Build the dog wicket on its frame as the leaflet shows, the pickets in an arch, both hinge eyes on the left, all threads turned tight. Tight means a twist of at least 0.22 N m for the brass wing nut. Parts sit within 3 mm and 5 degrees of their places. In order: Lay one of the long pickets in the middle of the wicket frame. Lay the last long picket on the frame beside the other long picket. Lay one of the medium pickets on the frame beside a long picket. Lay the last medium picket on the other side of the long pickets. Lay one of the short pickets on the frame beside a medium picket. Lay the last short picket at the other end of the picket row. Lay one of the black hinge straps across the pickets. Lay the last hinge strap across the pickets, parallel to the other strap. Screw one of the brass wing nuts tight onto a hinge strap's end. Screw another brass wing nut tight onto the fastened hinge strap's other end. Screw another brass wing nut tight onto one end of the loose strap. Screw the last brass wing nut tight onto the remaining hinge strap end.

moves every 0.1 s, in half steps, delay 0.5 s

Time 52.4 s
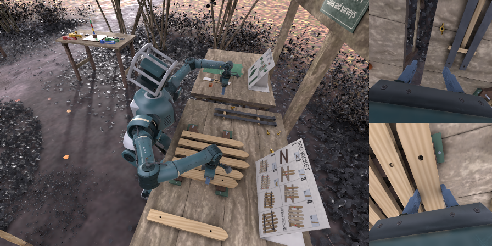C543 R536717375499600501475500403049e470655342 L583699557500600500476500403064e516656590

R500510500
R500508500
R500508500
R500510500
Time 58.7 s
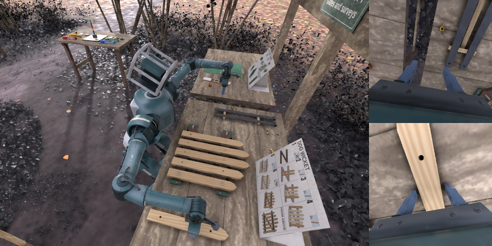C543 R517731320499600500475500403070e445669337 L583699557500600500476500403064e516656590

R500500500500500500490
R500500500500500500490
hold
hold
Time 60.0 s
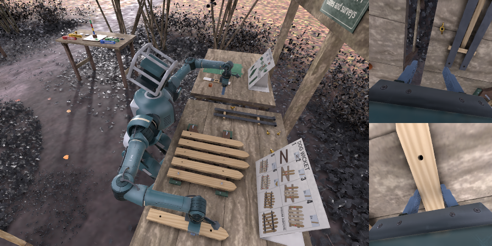C543 R517727320500600500475500403049e444669337 L583699557500600500476500403064e516656590

R570500600
R566500603
R566500605
R563500606e574470525
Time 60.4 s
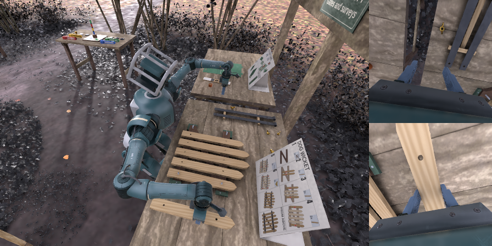C543 R523712328500600500474500403049e448664337 L582699557500600500476500403064e516656590

R559500605e574468531
R554498607
R549500610
R544500612
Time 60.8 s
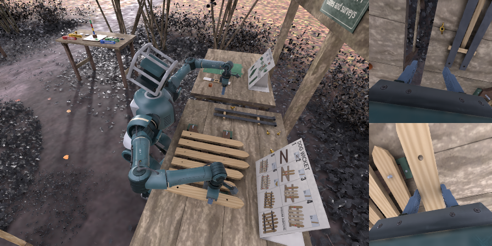C543 R538711350499600500474499403049e463657339 L583699557500600500476500403064e516656590

R539498615
R534498617e566480554
R528500617e564482560
R521498619e559486562
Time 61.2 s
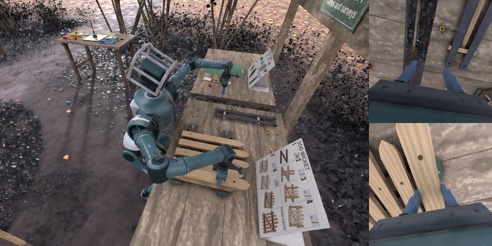C543 R551712373499600500474499403049e479651346 L583699557500600500476500403064e516656590

R514498621e556490566
R510498620e553490569
R506500620e549490574
R501498621e544492576
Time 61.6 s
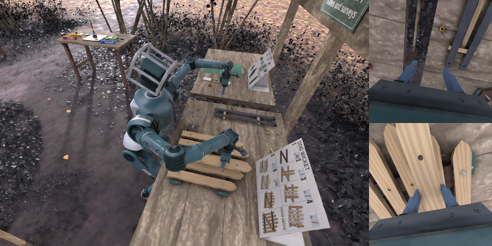C543 R559712398499600500474500403049e495648356 L583699557500600500476500403064e516656590

R499498622e540496581
R495498621502498501500e535496584
R491500619
R490500617
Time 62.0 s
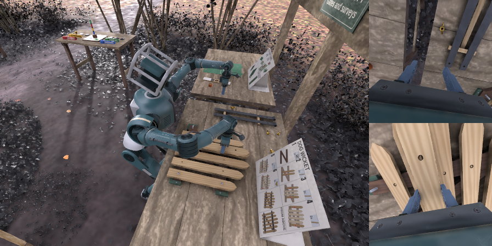C543 R562712424499600500474500403049e508645371 L583699557500600500476500403064e516656590

R489506608
R493522570
R497534528
R501526504
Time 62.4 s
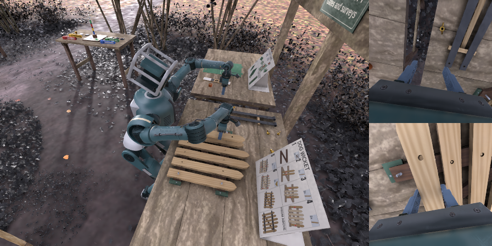C543 R562711450499600500475500403049e517644389 L583699557500600500476500403064e516656590

hold
hold
hold
hold
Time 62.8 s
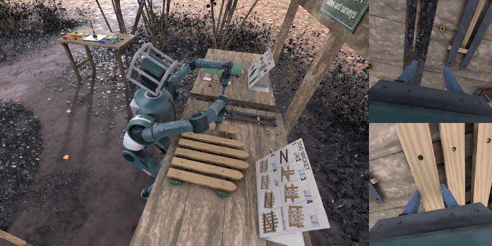C543 R560715469499600500475500403049e522645406 L583699557500600500476500403064e516656590

R501500498
R501502496500502500500
R499506497
R498508499
R500510500
R500510500
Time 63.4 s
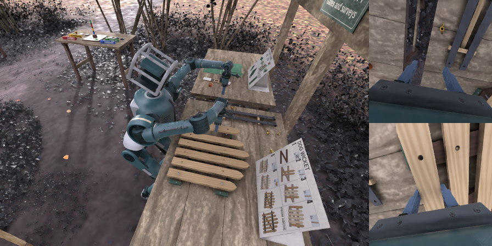C543 R560717469499600500475500403049e522647406 L583699557500600500476500403064e516656590

R500510500
R500512500
R501510498
R501510498
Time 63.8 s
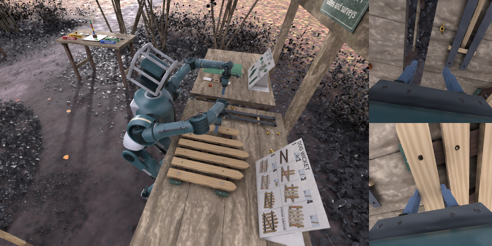C543 R560718469499600500474500403049e522647406 L583699557500600500476500403064e516656590

R500510500
R498510499
R498508499
R500510500
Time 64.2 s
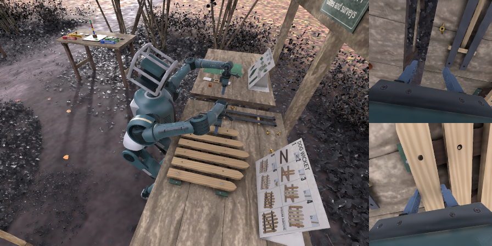C543 R560721469499600501474500403049e523649406 L583699557500600500476500403064e516656590

R501510498
R500510500
R498510499
R498510499
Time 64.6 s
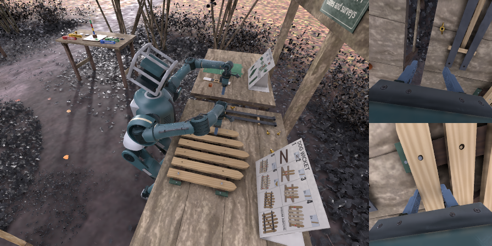C543 R560723469499600501474500403049e523650406 L583699557500600500476500403064e516656590

hold
R500500500
hold
hold
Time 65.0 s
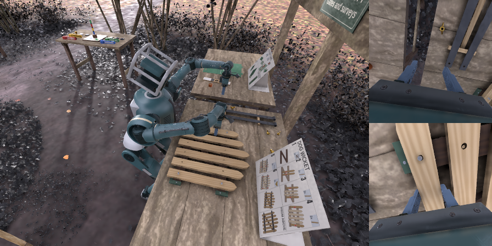C543 R560725469499600501474500403049e523651406 L583699557500600500476500403064e516656590

hold
hold
hold
R501500498500500500515
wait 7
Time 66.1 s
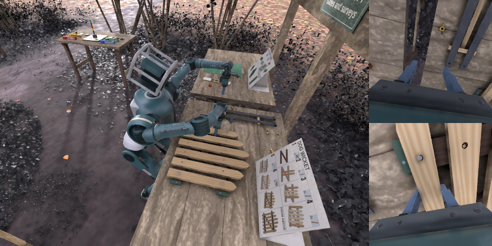C543 R560726469499600500474500403049e524651406 L582699557500600500476500403064e516656590

R500484500
R500466500
R500450500
R500446500
R500452500
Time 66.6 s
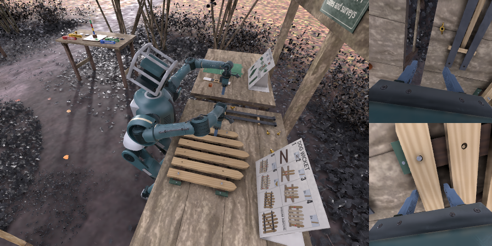C543 R560726469499600500474500403064e524651406 L583699557500600500476500403064e516656590

R500464500
R500482500
R500494500
hold
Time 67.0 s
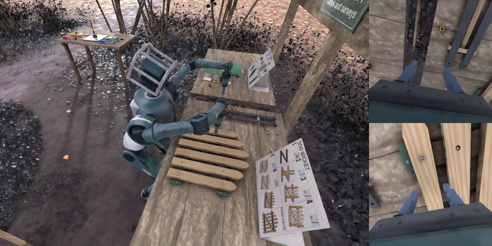C543 R560718469499600500474500403064e523648406 L583699557500600500476500403064e516656590

hold
B500500499
B498502492
B493505480
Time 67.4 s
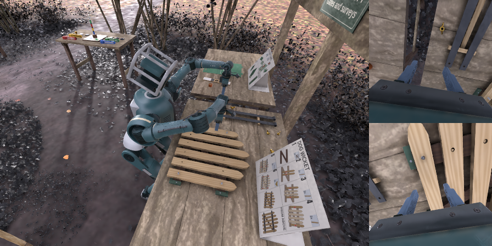C543 R560711468499600500474500403064e521645406 L583699557500600500476500403064e516656590

B488509465
B484512452
B482515441
B480518433
B478519428
B477519426
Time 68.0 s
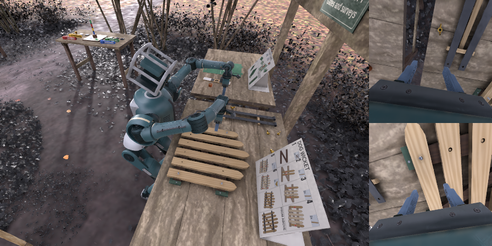C543 R559711467499600500472500404064e519645405 L584699555500600500473500404064e519656589

B478519428
B479518433
B482515441
B485512452
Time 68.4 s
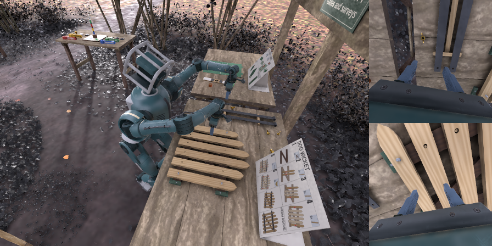C543 R551711457499600500456500410064e501645403 L590699539500600500457500410064e532656584

B489509464
B493505478
hold
hold
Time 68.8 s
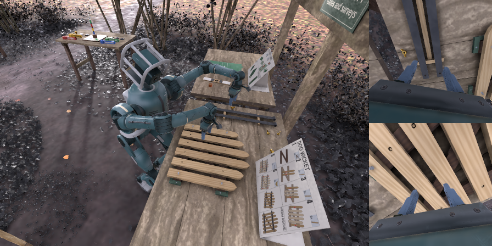C543 R538711446500600501438500422064e477645404 L594699518499600500439500421064e547656575

hold
hold
hold
R491484490 L497504501500520500483
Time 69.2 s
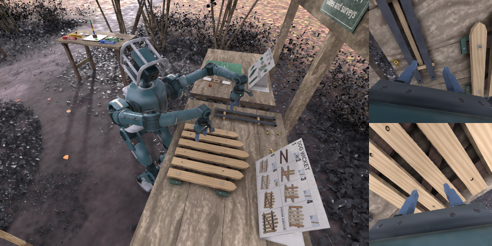C543 R530711442500600501429500429064e465645407 L595699507500600500430500428064e554656568

R477472475 L494506504500542500500
R454474450 L491510508500562500500
R431488430 L490512509500580500500
R420492418 L488516511500590500500
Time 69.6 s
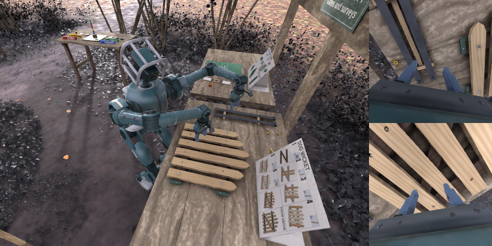C543 R530711441500600501429500429064e465645407 L595699507500600500430500428064e554656568

R418492417 L488514511500592500500
R418492417 L488514511500594500500e493508515
R419494415 L488516511500594500500e494508513
R419494415 L489516509500594500500e494510513
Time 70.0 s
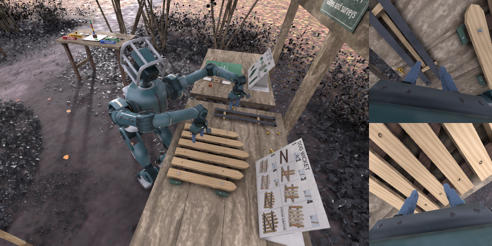C543 R523707434500600500429500429064e459642402 L593701508500600500410500457047e553657570

R419492415 L488516511500594500500e493514515
R419492415 L488514511500594500500e494512513
R419492415 L488514511500592500500e494514513
R419492415 L489514509500594500500e494512511
